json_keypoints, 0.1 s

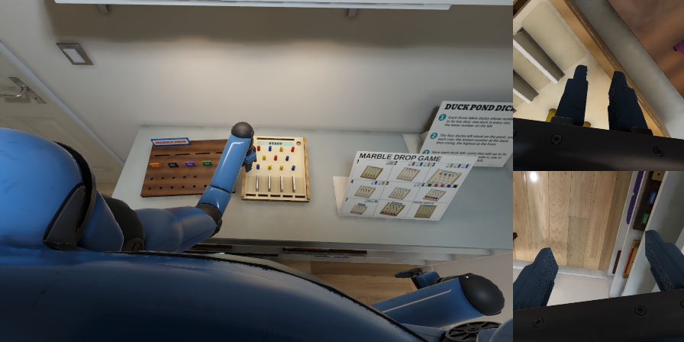R 235 -438 127, 0 0 -100, 82 58 0, 94. L 534 207 92, 0 -1 -100, 54 84 0, 26. Base. Camera 94 20 876, 48 15 -87, 30 -95 0
{"right": {"points": [235.2, -438.5, 246.9, 188.8, -471.0, 126.8, 281.9, -405.2, 127.1]}, "left": {"points": [533.9, 207.9, 212.0, 546.6, 226.3, 91.9, 521.8, 187.9, 92.1]}, "base": [0.0, 0.0, 0.000]}

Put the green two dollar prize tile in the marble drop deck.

{"right": {"points": [235.2, -438.1, 247.1, 188.8, -470.7, 126.9, 281.8, -404.9, 127.2]}, "left": {"points": [532.4, 256.5, 208.7, 547.6, 273.7, 88.7, 517.1, 239.6, 88.7]}, "base": [-0.1, 0.0, 0.000]}
